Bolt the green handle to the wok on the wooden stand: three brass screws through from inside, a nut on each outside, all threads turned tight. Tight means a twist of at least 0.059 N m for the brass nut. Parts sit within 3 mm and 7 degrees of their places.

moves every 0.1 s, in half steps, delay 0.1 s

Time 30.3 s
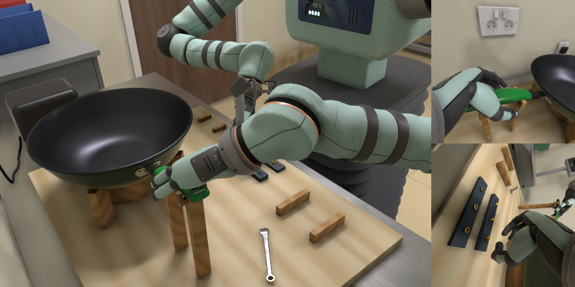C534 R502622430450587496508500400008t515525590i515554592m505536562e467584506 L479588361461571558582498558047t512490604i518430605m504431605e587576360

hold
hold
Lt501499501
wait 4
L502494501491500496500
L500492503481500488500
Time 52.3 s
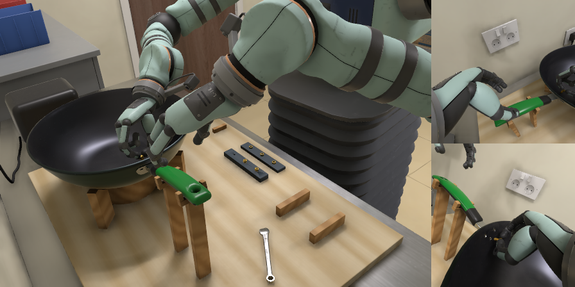C534 R460597387510583445437463432000t515530591i515547593m506537556e463575502 L483570356474589537582500557046t512490605i518431605m503431605e583558354

R504500498498498499500
R505502494498496499500
R505502494
R506502495
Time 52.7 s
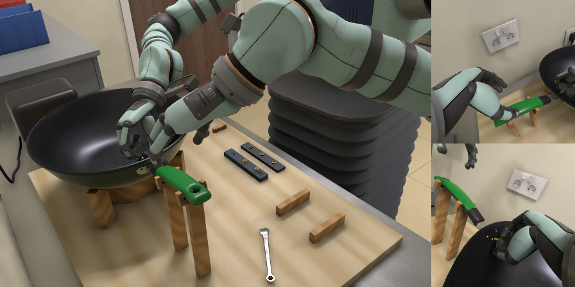C534 R461598386512583445438463431000t515530591i515547593m506537556e463575501 L483570356474589537582500557046t512490605i518431605m503431605e583559354

R505502496
R504500498
R506500499
R505500496
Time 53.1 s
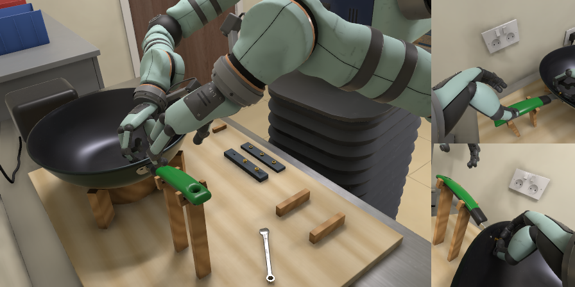C534 R462599385511583445438463431000t515530591i515547593m506537556e464576500 L483570356474589537582500557046t512490605i518431605m503431605e583558354

hold
hold
hold
Rt500502499i500499499
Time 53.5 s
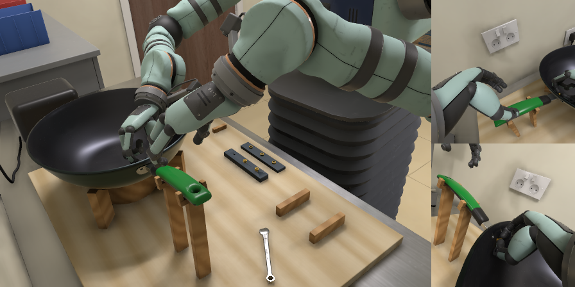C534 R462599385511583445438463431000t514530591i515547593m506537556e464576499 L483570356474589537582500557046t512490605i518431605m503431605e583559354

Rt500500499i500499500
Rt500499500i500501500
Rt500498500i500502500
Rt500497500i500503500
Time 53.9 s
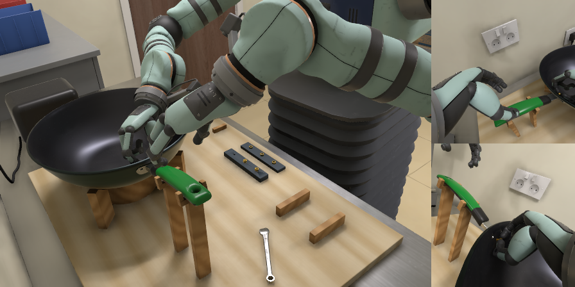C534 R462599385511583445438463431000t514529590i515548593m506537556e464576499 L483570356474589537582500557046t512490605i518431605m503431605e583559354

Rt500496500i499504500
Rt500495500i499506499m500500503
Rt500497500m500500504
Rm500500504
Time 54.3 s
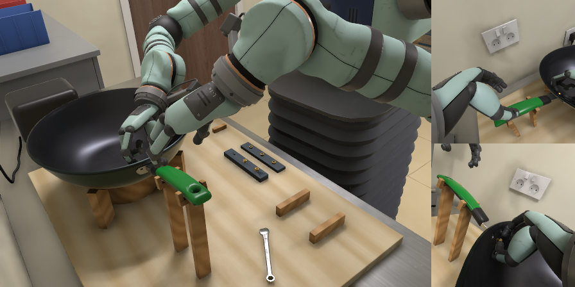C534 R462599385511583445438463431007t514525590i515554592m506536559e464576499 L483570356474589537582500557046t512490605i518431605m503431605e583559354

Rm500500503
R501496506
R497492510
R495480519500498503500m500500501
